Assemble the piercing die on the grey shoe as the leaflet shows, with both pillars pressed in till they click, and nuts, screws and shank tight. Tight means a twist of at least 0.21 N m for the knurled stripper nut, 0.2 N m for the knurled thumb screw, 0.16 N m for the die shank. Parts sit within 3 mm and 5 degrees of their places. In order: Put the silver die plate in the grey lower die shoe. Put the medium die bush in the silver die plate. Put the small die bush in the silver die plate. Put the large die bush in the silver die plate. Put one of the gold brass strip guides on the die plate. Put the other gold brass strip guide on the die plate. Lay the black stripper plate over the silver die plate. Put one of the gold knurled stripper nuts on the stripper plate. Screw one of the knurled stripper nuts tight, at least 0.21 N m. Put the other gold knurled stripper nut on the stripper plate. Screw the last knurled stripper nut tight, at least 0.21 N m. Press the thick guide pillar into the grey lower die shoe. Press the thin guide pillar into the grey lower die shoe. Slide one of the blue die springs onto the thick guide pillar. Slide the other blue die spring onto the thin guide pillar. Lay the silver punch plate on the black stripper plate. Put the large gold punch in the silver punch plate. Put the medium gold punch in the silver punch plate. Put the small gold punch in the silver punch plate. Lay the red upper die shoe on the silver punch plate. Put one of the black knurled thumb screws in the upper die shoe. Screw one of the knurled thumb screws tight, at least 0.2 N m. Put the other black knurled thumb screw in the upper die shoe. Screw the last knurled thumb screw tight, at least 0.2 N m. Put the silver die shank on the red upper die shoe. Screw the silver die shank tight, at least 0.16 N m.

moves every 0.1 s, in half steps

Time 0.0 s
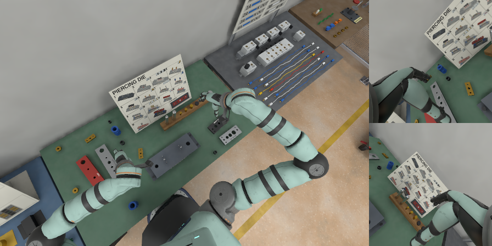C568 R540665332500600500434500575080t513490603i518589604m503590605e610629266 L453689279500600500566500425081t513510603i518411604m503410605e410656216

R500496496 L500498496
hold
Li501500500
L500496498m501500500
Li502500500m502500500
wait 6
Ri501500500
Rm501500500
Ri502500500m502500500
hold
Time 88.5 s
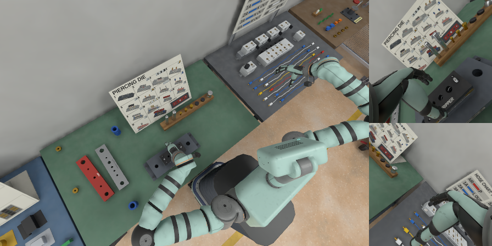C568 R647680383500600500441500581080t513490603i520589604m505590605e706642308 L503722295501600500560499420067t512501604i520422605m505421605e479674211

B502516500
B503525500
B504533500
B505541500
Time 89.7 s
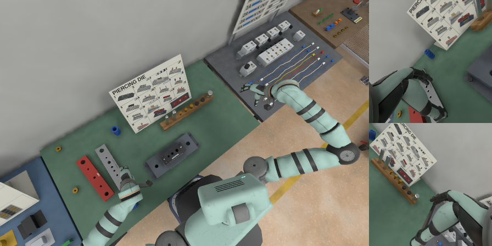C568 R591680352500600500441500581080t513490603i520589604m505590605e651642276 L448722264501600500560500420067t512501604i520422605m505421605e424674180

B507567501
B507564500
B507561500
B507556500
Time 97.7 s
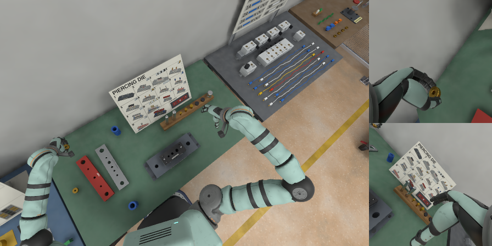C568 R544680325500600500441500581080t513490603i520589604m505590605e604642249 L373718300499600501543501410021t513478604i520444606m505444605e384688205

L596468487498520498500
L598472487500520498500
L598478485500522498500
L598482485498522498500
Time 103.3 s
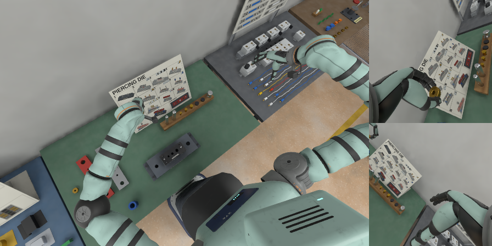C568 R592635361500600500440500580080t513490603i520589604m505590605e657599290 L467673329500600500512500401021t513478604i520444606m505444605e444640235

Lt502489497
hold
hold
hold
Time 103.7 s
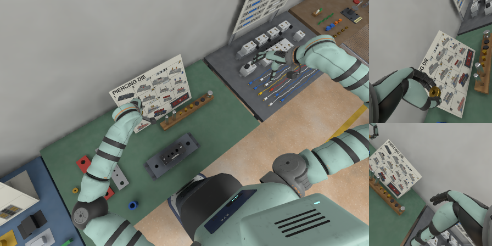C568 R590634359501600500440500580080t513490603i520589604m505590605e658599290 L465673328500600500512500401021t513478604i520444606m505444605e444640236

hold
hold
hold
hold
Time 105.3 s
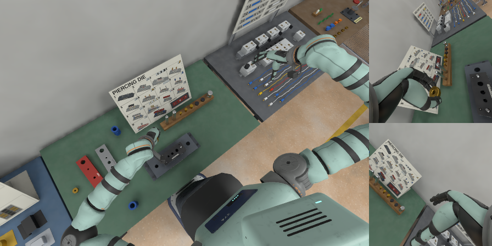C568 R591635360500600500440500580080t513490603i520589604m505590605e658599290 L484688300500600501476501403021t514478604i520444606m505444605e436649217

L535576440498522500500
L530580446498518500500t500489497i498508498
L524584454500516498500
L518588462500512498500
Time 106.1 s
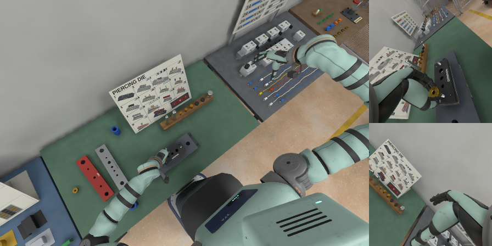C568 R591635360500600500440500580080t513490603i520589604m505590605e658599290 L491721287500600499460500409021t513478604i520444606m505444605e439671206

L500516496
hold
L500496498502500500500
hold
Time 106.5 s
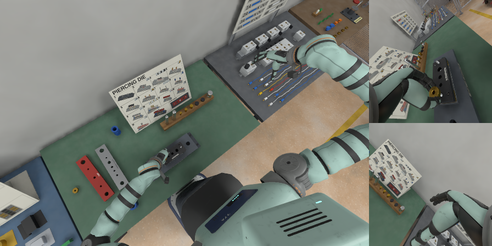C568 R591635360500600500440500580080t513490603i520589604m505590605e658599290 L491723287500600500460500409021t513478604i520444606m505444605e439672205

hold
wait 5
L500500500
L502504500
L502506498
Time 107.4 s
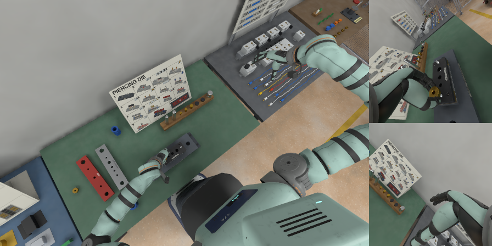C568 R591635360500600500440500580080t513490603i520589604m505590605e658599290 L492723287500600500460500409021t513478604i520444606m505444605e440673206

L500508498
L500510498
L500510498
L500506498
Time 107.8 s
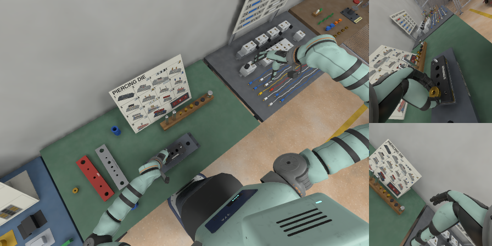C568 R591635360500600500440500580080t513490603i520589604m505590605e658599290 L492726287500600500460500409021t513478604i520444606m505444605e440674205

hold
hold
hold
L500500496500544500500t500490498i500506498m500502500e492476514
L500500496500588500500t500491498
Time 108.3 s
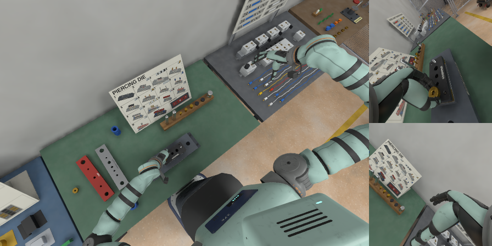C568 R591635360500600500440500580080t513490603i520589604m505590605e658599291 L492726287500600500448500415021t512478604i520444605m505444605e440672206

L498498498500600500500t500492499i500505499e498468546
L498498500500602500500t500493498
L498498500500604500500t500494499
L500498498500604498500i499505499
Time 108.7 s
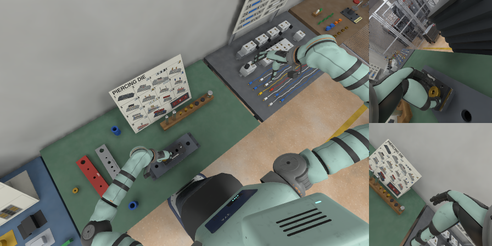C568 R591635360500600500440500580080t513490603i520589604m505590605e658599290 L492726287499600500403500475022t513478604i521444606m505443605e441668218

L500498498500604500500
L500498498500604500500m500502499
L500498498498604500500i499504499
L500498498500604502500
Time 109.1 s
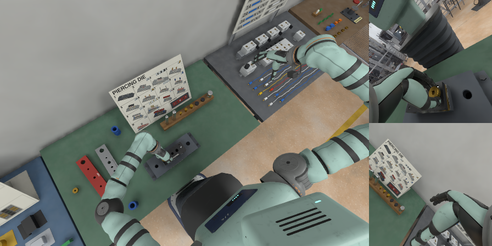C568 R591635360500600500440500580080t513490603i520589604m505590605e658599290 L492726287501600500414501550022t513478604i520444606m505444605e450666234

L500498498500604502500t499494499
L500498498500604502500
L500498498500604502500
L500498498500604502500
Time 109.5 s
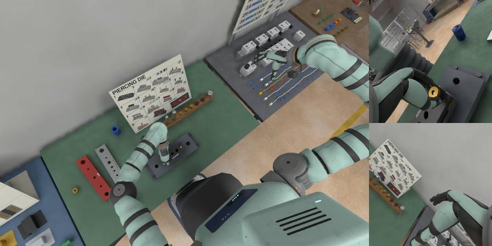C568 R591635360500600500440500580080t513490603i520589604m505590605e658599290 L492726287501600500474500597022t513478605i520444606m505444605e460663247

L500498498500604502500
L500498498500604502500e522482522
L500496498502604502500e512472518
L498498498500604502500t499496499i500503499e502478508
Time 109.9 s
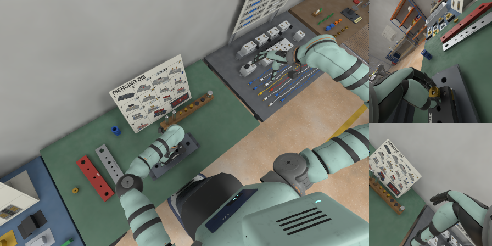C568 R591635360500600500440500580080t513490603i520589604m505590605e658599290 L492726287500600501550499587022t513478605i520444606m505443605e465659251

L498498498500604500500t500499500i500501500m500501500e494492498
L500498498500588500500t501500500i500499500m500499500
L498498496500516500500t501501500i500498500
L498498496500438500500t500502500i500498500m500498500
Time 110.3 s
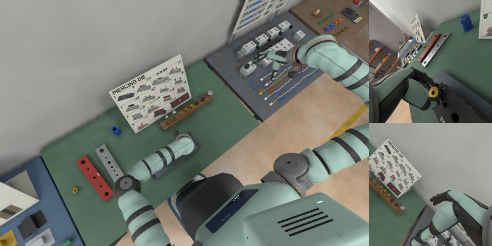C568 R591635360500600500440500580080t513490603i520589604m505590605e658599290 L492727287501600500586499551025t513480605i520443606m505443605e463659250

L500498498500404500500t500502500i500497500m500497500
L500496500500398500500t500504500i500494500m500496500
L500496498500398500500t500503500i500496500
L500496496500398500500t500502500e488504492
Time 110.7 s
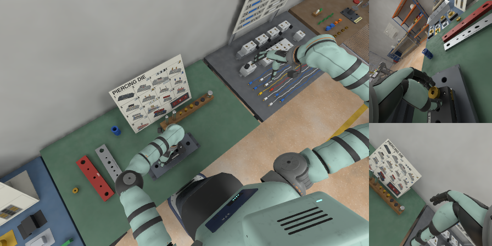C568 R591635360500600500440500580080t513490603i520589604m505590605e658599290 L492727287500600500529500596032t513483605i520438606m505439605e465654253

L500496496500400500500
L498498496500400500500
L498498498502400500500
L500496498502400498500
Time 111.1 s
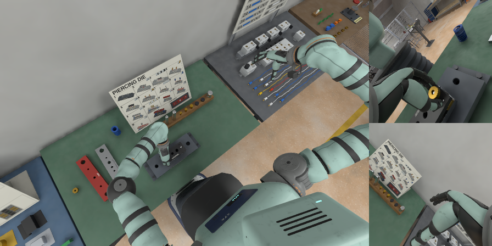C568 R591635360500600500440500580080t513490603i520589604m505590605e658599290 L492727287499600500454499589033t513484605i520438606m505438605e458656247

L500498496500400498500
L498498496500398498500e445502440
L500498496502398500500
L500498496502400500500t500496500i500504500m500503500
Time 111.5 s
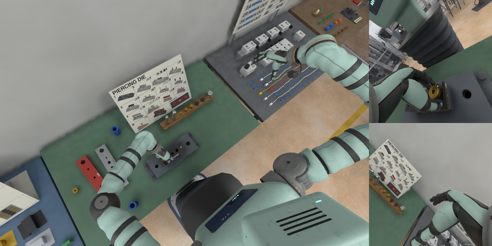C568 R591635360500600500440500580080t513490603i520589604m505590605e658599290 L492727287499600500405499532033t513484605i520438606m505438605e447656235

L500496496502400498500t500493500i500506500m500505500
L500496496502406498500i500506500m500505500e462480444
L500496496502442498500t500494500i500506500m500505500
Lt500500499i500501500m500503500
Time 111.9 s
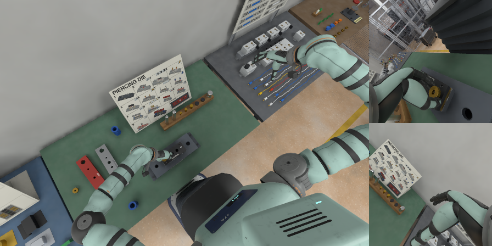C568 R591635360500600500440500580080t513490603i520589604m505590605e658599290 L492726287499600500405499470024t512479605i521443606m505443606e439653223

Lt501495499i499503499m500502499
Lt502493498i499504498m500503498
L500498496502506500500i499504499m500502499
L500498496500542500500t502492498m500502499
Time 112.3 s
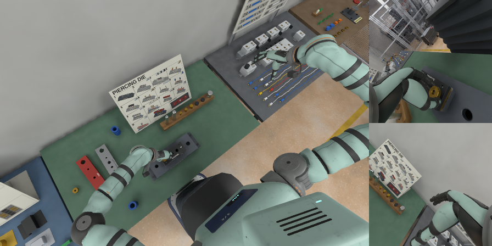C568 R591635360500600500440500580080t513490603i520589604m505590605e658599290 L492727287500600500404500471023t512479604i520444605m505444605e439654223

L500498496500580500500
L500498498500598500500t501494499i499505499m500503499
L500496498500600500500
L500496498498600502500e555496572
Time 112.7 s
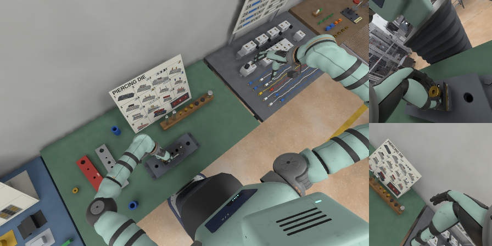C568 R591635360500600500440500580080t513490603i520589604m505590605e658599290 L492727287500600501407500537022t513478604i520443606m505444605e447658235

L500498496500602502500
L498496496500602502500
L498496498500600502500
L498498498500600502500t499493499i500505499e552488546
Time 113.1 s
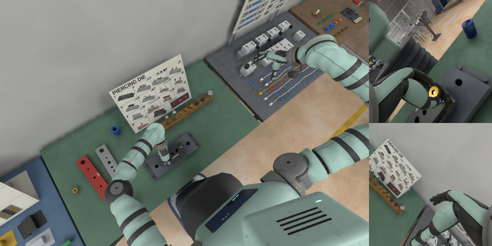C568 R591635360500600500440500580080t513490603i520589604m505590605e658599290 L492727287501600500459500591022t513478605i520443606m505444605e459657247

L498498498500600502500
L498496498500600502500
L498496498500600502500
L498498496500600502500
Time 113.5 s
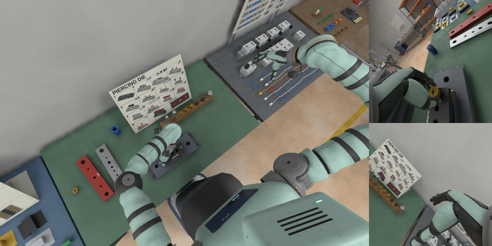C568 R591635360500600500440500580080t513490603i520589604m505590605e658599290 L492727287501600500534500594022t512478605i520444606m505443605e465656253

L500498496500600502500t500495499i500503500m500502500
L500498498500600502500t500498500i500501500m500501500
L500498498502586500500t500501500i500499500m500499500e486512486
L500498496502514500500i500498500m500499500
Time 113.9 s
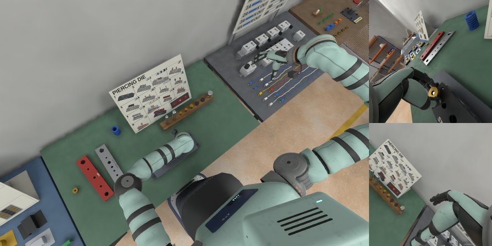C568 R591635360500600500440500580080t513490603i520589604m505590605e658599290 L492727287500600500588500547023t513479605i520444606m505443605e463658251

L498498496500438500500t500502500i500497500m500498500
L500498498500404500500t500502500i500496500m500497500
L500496500500398500500t500504500i500494500m500495500
L500496498500398500500i500496500m500497500e496500498
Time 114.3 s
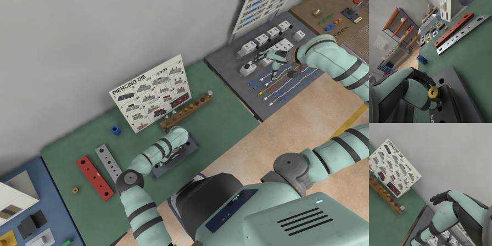C568 R591635360500600500440500580080t513490603i520589604m505590605e658599290 L492727287499600500547500588030t512482605i520440606m505440605e466654254

L498496496502398500500t500502500
L498498494502398500500
L500496496502400498500
L500496498502400498500
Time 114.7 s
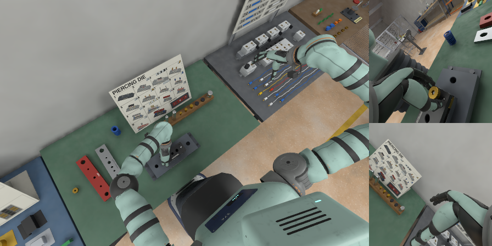C568 R591635360500600500440500580080t513490603i520589604m505590605e658599290 L492727287499600500472499596034t512484605i520437606m505438605e461655250

L500498498500400498500
L500498498500400498500
L500498496502398498500e445500442
L498498496502398500500m501500500
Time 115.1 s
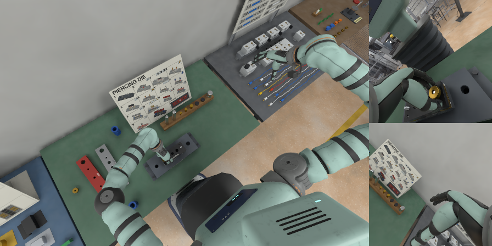C568 R591635360500600500440500580080t513490603i520589604m505590605e658599290 L492727287499600500413499550034t512484605i520437606m505438605e449656239

L498496496502400500500t500494500i500505500m501503500
L500498496502400498500t500492500i500507500m500505500
L500496496502406498500t500492499i500508499m500505500e462480444
L500496496502442498500t500493499i499508499m500506500
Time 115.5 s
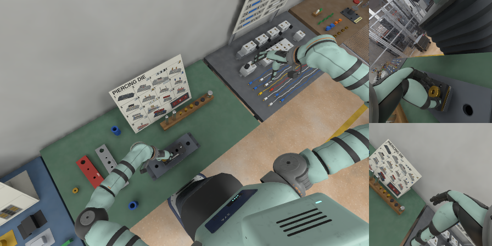C568 R591635360500600500440500580080t513490603i520589604m505590605e658599290 L491727287499600499403499477024t512478605i521442606m505442606e440653225

L502496498502480498500t501497499i499503499m500501499
Lt502493498i499504499m500503498
Lt503491498i499504499
L500496496502508500500
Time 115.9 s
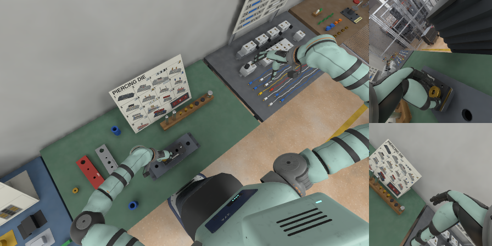C568 R591635360500600500440500580080t513490603i520589604m505590605e658599290 L492727287500600500405499469022t512478605i520444606m505443605e439652224

L500496496502542500500m500502500
L500498496500580500500
L500498498498598500500
L500496498500602500500e551504574
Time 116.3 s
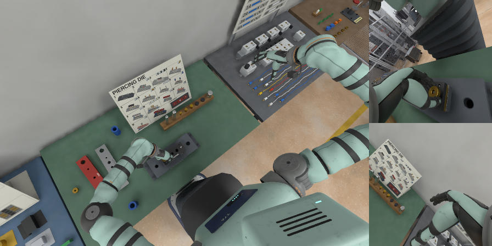C568 R591635360500600500440500580080t513490603i520589604m505590605e658599290 L492727287500600500402500519022t513478605i520443606m505443605e444656232

L500496498500602500500
L500498496500600502500t500493498
L500498496500600502500
L498496496500600502500
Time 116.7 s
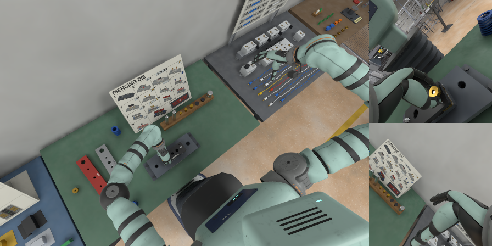C568 R591635360500600500440500580080t513490603i520589604m505590605e658599290 L492727287501600500442500582022t513478605i520443606m505443605e456656245

L498496496500600504500e550488544
L498496498500602504500
L498496498500602502500
L498498496500600502500t499493499
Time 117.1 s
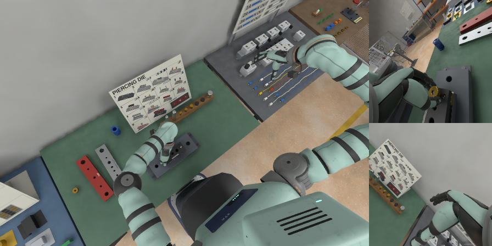C568 R591635360500600500440500580080t513490603i520589604m505590605e658599290 L492727287500600500516500599022t513478604i520443606m505443605e465655252

L500498496500598502500
L500498498500598500500t499494499i500503499
L500498496500600500500t500498500i500501500m500501500
L500496496502586500500t501500500i500499500m500499500
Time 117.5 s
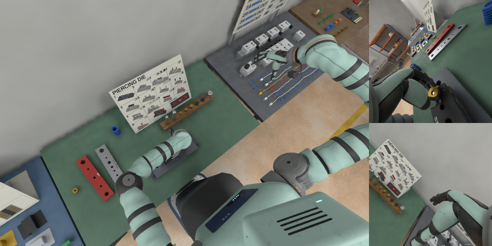C568 R591635360500600500440500580080t513490603i520589604m505590605e658599290 L492727287500600500580500560022t513478605i520444606m505443605e464658252

L498496496502514500500t500501499i500498500m500498500
L498498498500438500500t500502499i500497500m500497500
L500498498500404500500t500502499i500497500m500497500
L500498498500398500500t500503500i500494500m500496500
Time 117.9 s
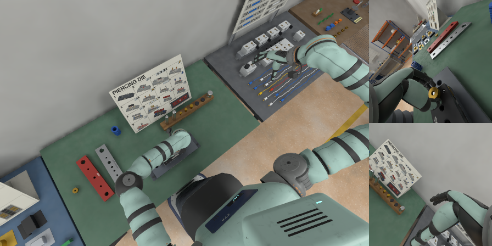C568 R591635360500600500440500580080t513490603i520589604m505590605e658599290 L492727287500600500563500578028t513481604i520441606m505440606e465655253

L500496498500398500500i500496500
L498496498500398500500
L498496496502400500500
L500498496502400500500
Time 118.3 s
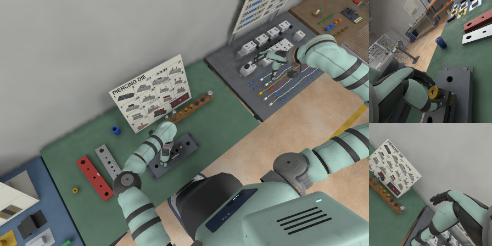C568 R591635360500600500440500580080t513490603i520589604m505590605e658599290 L492727287499600500491500600034t513483605i520437606m505437606e463654252

L500498496500400498500m500501500
L500498496500400498500
L500496498502400500500
L498498496502398500500
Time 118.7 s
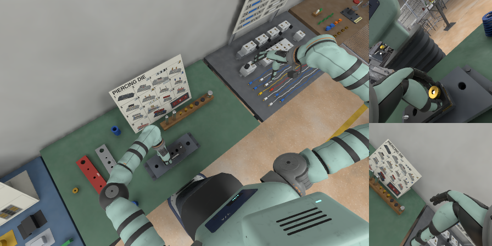C568 R591635360500600500440500580080t513490603i520589604m505590605e658599290 L492727287499600500424499566033t513484605i520437606m505438606e453656242

L498498496502398498500
L500498496502400498500t500497500i500504500m500503500e449494432
L500498496502400498500t500495500i500507500m500506500
L500496496502406498500t500495500
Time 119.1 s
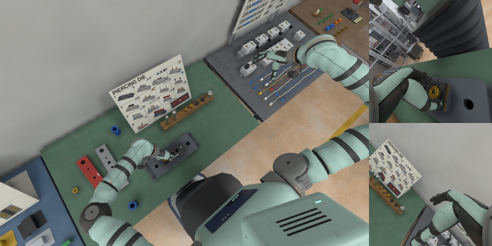C568 R591635360500600500440500580080t513490603i520589604m505590605e658599290 L492727287499600499400499494029t513482605i520441606m505441606e442654228

L500496496502442498500t500495500i500507500m500506500
Lt500495500i499501500m500501500
Lt501497499i499503499m500503499
Lt501494498i499504498m500504498
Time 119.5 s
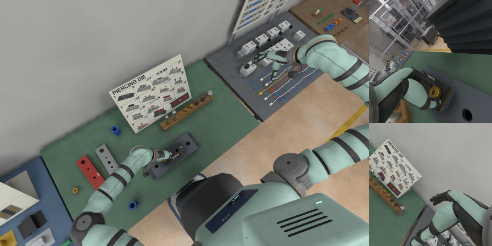C568 R591635360500600500440500580080t513490603i520589604m505590605e658599290 L492727287500600500405500469024t512479605i520443606m505443606e439653223

L500498496502506500500
L500498496500542500500t501493499i499506499m500505499
L500498498500580500500e532516550
L500496498500598500500
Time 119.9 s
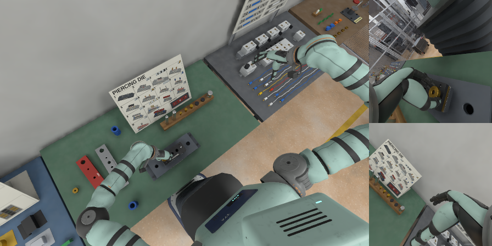C568 R591635360500600500440500580080t513490603i520589604m505590605e658599290 L492727287500600500400500500022t513479604i520444606m506444606e442655228

L498496498500600500500
L498498496500600500500
L498498496500602502500e559494569
L498498496500602504500
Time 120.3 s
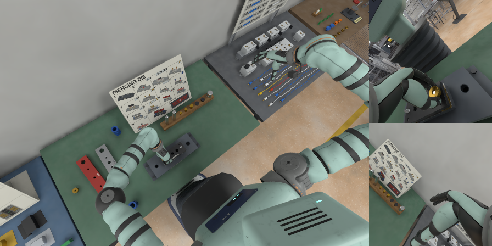C568 R591635360500600500440500580080t513490603i520589604m505590605e658599290 L492727287501600501428500570022t513479605i520444606m506444606e453656242

L498498498500600502500
L498498498500600502500
L496498498500600502500
L498498498500600502500
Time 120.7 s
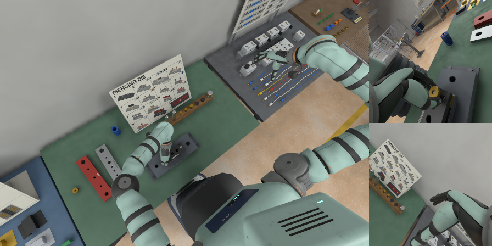C568 R591635360500600500440500580080t513490603i520589604m505590605e658599290 L492727287501600500497500600022t513479605i520444606m506444606e463656251

L498498498500600502500
L498498498500600502500
L498498498500600502500t500495499i500504499m500503499
L498498498500600502500t500498500i500501500m500501500
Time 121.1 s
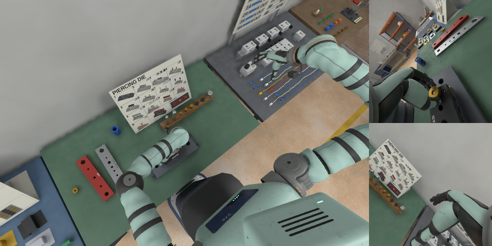C568 R591635360500600500440500580080t513490603i520589604m505590605e658599290 L492727287500600500568500574022t512479605i520444606m506444606e465657252

L498498498502584500500t501500500i500499500m500499500
L500498498502512500500t500501500i500498500m500498500
L500498496500438500500t500502500i500497500m500498500
L500498498500406500500t500502500i500496500m500497500
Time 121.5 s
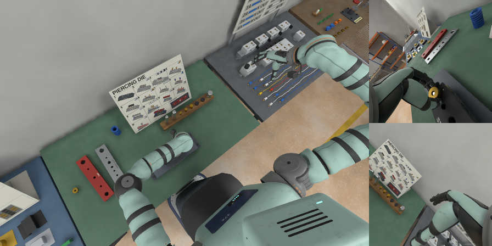C568 R591635360500600500440500580080t513490603i520589604m505590605e658599290 L491727287500600500577500564026t513481605i520443606m505442606e465657252

L500496498500398500500t500505500i500493500m500494500
L500496498500398500500t500503499i500495499m500495499
L500496496502398500500t500501499i500498499m500497499
L500496496502400500500m500500499
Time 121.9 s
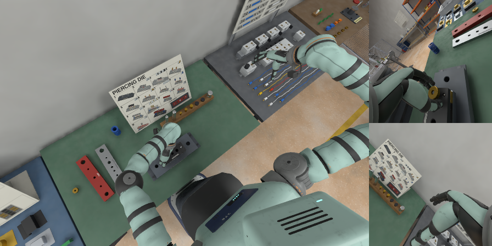C568 R591635360500600500440500580080t513490603i520589604m505590605e658599290 L492727287499600500510500600035t513484604i520437605m505437606e465654253

L500496496502400498500
L498498496502400498500
L498498496500400498500
L500498496500398498500
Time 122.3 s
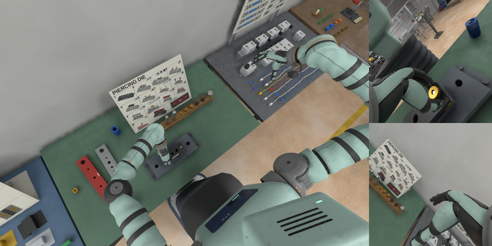C568 R591635360500600500440500580080t513490603i520589604m505590605e658599290 L492727287499600500438499579033t513483604i520438605m505438605e456656245

L500498496502398498500e443502440
L500498496502400498500
L500498496502400498500t500498500i500502500m500503500
L500496496502400500500t500496500i500504500m500505500
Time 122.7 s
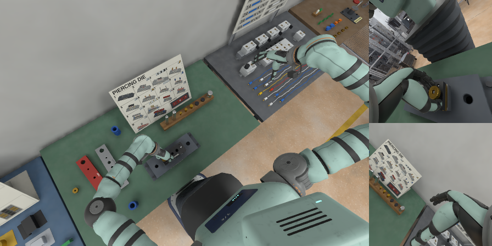C568 R591635360500600500440500580080t513490603i520589604m505590605e658599290 L492727287499600500401499514033t513483604i520438605m505438605e444656231

L500496496502406498500i500504500e462478444
L500496496502442496500t500496500i500504500m500505500
L500496496502480498500i500504500m500505500
Lt500497500i500504500m499500500
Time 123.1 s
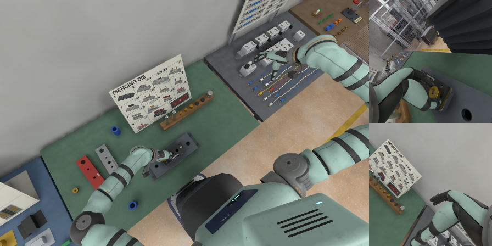C568 R591635360500600500440500580080t513490603i520589604m505590605e658599290 L492727287500600500405500469024t513479604i520442605m506443606e439652224

L500498498t500501500i500500501m500501499
L500498498500508500500t500497500i500501500m500503499
L500498496500542500500
L500498496500580500500t500496499i499502499
